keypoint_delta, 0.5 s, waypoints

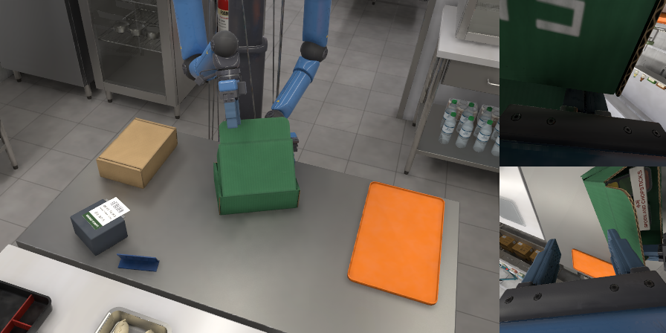R -21 823 1138, 14 86 -50, 11 48 87, 67. L 159 997 1171, 18 2 -98, 98 2 18, 6. Base. Camera 1111, 2 66 75, 100 -3 0

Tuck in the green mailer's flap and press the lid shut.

R540524518507513509461508521 L500500500495500499504500500 B500500500
